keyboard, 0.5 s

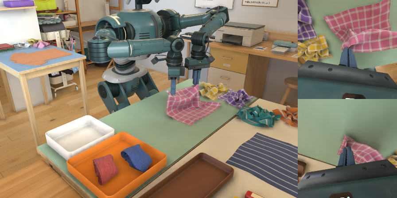R 102 438 1012, 0 100 1, 8 -1 100, 2. L 224 444 1139, -1 100 0, -95 -1 -31, 2. Base. Camera 565, 0 42 91, 100 1 0

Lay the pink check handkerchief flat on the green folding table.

R> a25 f35 w24 q5 L> a25 f34 w23 x1
